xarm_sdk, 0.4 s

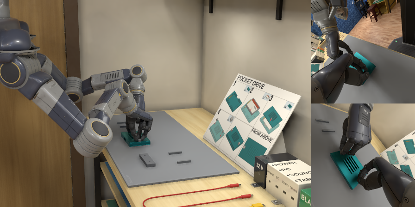R 502 -9 40, 1 0 -100, 89 46 1, 1, tips 19 36 124, 23 48 124, 8 57 126, -11 42 56, -22 42 51. L 502 111 40, 0 0 -100, 37 93 0, 0, tips 23 -41 123, 24 -59 126, 5 -50 123, -10 -43 56, -22 -42 51. Base. Camera 110 -1536 575, 28 93 -25, 96 -29 0
right.set_servo_cartesian([501.7, -8.7, 39.9, 179.5, 0.0, 117.1])
right.set_gripper_position(9)
right.move_thumb(19.4, 36.4, 123.8)
right.move_index(23.3, 47.7, 123.8)
right.move_middle(8.2, 57.1, 125.8)
right.move_ring(-10.5, 42.5, 56.0)
right.move_little(-21.8, 41.7, 51.0)
left.set_servo_cartesian([501.6, 111.3, 39.8, -179.7, -0.1, 158.5])
left.set_gripper_position(0)
left.move_thumb(23.5, -40.6, 122.5)
left.move_index(24.0, -58.9, 125.9)
left.move_middle(5.5, -49.8, 123.1)
left.move_ring(-10.0, -42.7, 56.0)
left.move_little(-21.9, -41.5, 50.9)
base.move(0.0, 0.0, 0.0)

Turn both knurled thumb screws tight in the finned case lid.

right.set_servo_cartesian([502.4, -10.6, 38.7, 179.8, 0.1, 117.0])
right.set_gripper_position(82)
right.move_thumb(9.4, 31.6, 122.7)
right.move_index(24.0, 52.4, 123.5)
right.move_middle(6.3, 62.3, 125.8)
right.move_ring(-9.4, 42.4, 56.0)
right.move_little(-21.0, 41.0, 51.8)
left.set_servo_cartesian([500.7, 110.7, 38.6, -180.0, -0.2, 158.1])
left.set_gripper_position(58)
left.move_thumb(23.4, -35.3, 122.7)
left.move_index(24.1, -63.5, 125.7)
left.move_middle(5.3, -53.8, 123.0)
left.move_ring(-10.0, -41.7, 56.0)
left.move_little(-21.6, -41.5, 50.9)
base.move(0.2, 0.0, 0.0)
